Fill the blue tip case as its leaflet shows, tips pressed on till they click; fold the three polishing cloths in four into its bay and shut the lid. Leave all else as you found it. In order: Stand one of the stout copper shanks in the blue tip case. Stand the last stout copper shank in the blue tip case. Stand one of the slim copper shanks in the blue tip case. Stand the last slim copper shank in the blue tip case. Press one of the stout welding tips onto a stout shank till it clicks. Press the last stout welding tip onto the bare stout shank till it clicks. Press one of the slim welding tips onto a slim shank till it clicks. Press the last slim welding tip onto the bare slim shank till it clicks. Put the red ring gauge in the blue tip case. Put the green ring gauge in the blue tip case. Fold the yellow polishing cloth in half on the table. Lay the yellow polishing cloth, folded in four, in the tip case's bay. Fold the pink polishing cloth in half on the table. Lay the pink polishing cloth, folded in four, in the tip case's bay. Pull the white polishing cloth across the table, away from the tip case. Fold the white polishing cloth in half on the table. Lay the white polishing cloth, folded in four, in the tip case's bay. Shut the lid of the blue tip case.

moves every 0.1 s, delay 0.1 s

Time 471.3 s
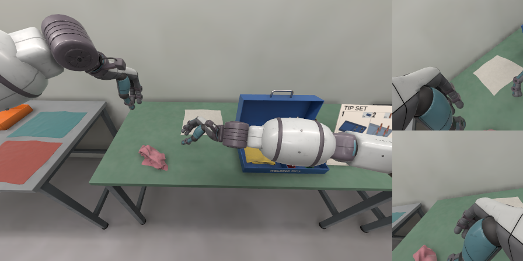C543 R487620368424565500500500600045t521525653i530591655m506591654e635572299 L441580369500600499486500401025t521465653i531420656m505421655e344542277 E500544

R506499500 L505534493500511500500
R507498500500500501500 L506536493501512500500m500496500e496510491
R506498500 L506537492501512500500t501500500e496509491
R506499499 L506537492500511500500t501499500i499501499
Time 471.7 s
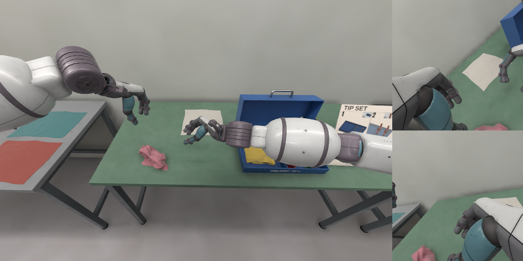C543 R490620368423564500500500600045t521525653i530591655m506591654e637571297 L444594366500600500470500404044t520474653i531410655m506411654e343547274 E500544

R507500499 L505537492500511500500
R507499500 L505537493500511500500
R506498501 L506537492500512500500
R506498500 L506537492500512499500
